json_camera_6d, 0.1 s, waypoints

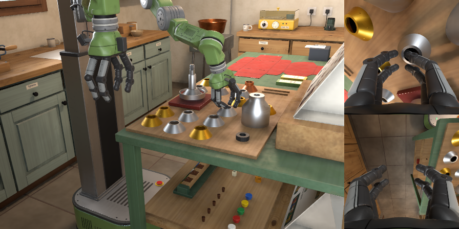R -150 -60 825, 3 93 38, 49 -34 80, 62, tips 18 -39 147, 18 39 147, -18 39 147, -18 -39 147. L 216 -36 1257, 32 83 46, -88 44 -19, 10, tips 18 11 147, 18 -15 146, -18 -13 146, -18 16 146. Base. Camera 481, -3 -93 -38
{"right": {"position": [-0.150, -0.060, 0.825], "rotation": [-0.873, -0.161, 0.460, 0.486, -0.344, 0.803], "gripper": 0.062, "thumb": [0.018, -0.039, 0.147], "index": [0.018, 0.039, 0.147], "middle": [-0.018, 0.039, 0.147], "ring": [-0.018, -0.039, 0.147]}, "left": {"position": [0.216, -0.036, 1.257], "rotation": [0.357, 0.344, -0.868, -0.879, 0.439, -0.188], "gripper": 0.010, "thumb": [0.018, 0.011, 0.147], "index": [0.018, -0.015, 0.146], "middle": [-0.018, -0.013, 0.146], "ring": [-0.018, 0.016, 0.146]}, "base": [0.000, 0.000, 0.000]}

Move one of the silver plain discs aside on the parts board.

{"right": {"position": [-0.150, -0.059, 0.825], "rotation": [-0.873, -0.161, 0.460, 0.486, -0.343, 0.804], "gripper": 0.063, "thumb": [0.018, -0.039, 0.147], "index": [0.018, 0.039, 0.147], "middle": [-0.018, 0.039, 0.147], "ring": [-0.018, -0.039, 0.147]}, "left": {"position": [0.216, -0.037, 1.257], "rotation": [0.356, 0.339, -0.871, -0.880, 0.434, -0.191], "gripper": 0.002, "thumb": [0.018, 0.006, 0.147], "index": [0.018, -0.011, 0.146], "middle": [-0.018, -0.008, 0.146], "ring": [-0.018, 0.012, 0.146]}, "base": [0.000, 0.000, 0.000]}
